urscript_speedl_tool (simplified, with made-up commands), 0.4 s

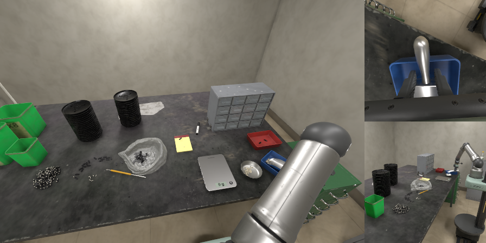R 610 738 456, 0 100 6, -79 3 -61, 34. Base. Camera 789, 0 64 77, 100 0 0

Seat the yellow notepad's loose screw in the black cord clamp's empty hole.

speedl(in_tool([-0.005, 0.003, -0.064, 0.01, 0.02, -0.03]), a=5)
rq_move(176)
set_base([0.000, 0.000, 0.000])
